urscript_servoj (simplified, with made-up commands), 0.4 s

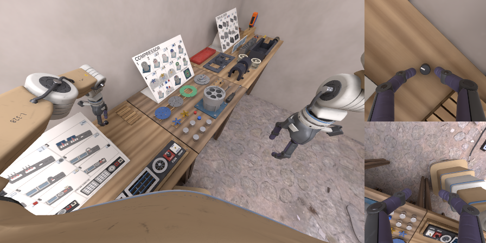R joints 113 51 -103 133 -84 13 3, 297 -302 211, 0 0 -100, -98 21 0, 50, tips 0 -34 146, 0 33 146. L joints 80 20 -133 23 -64 24 -66, 475 492 31, -5 23 -97, 98 18 -1, 33, tips 0 25 146, 0 -25 147. Torso joints 567. Base. Camera 91 6 606, 58 5 -81, 8 -100 0
right: servoj([1.9651, 0.8934, -1.7982, 2.3209, -1.4595, 0.2241, 0.0517])
right: rq_move(154)
right: set_thumb([0.000, -0.034, 0.146])
right: set_index([0.000, 0.033, 0.146])
left: servoj([1.3905, 0.3535, -2.3225, 0.3953, -1.1177, 0.4222, -1.1444])
left: rq_move(187)
left: set_thumb([0.000, 0.025, 0.146])
left: set_index([0.000, -0.025, 0.147])
set_torso([0.567])
set_base([0.000, 0.000, 0.0000])

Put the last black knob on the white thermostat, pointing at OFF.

right: rq_move(153)
left: servoj([1.3499, 0.3331, -2.3680, 0.3530, -1.0636, 0.4644, -1.1125])
left: set_index([0.000, -0.024, 0.147])
set_base([0.000, 0.000, 0.0001])
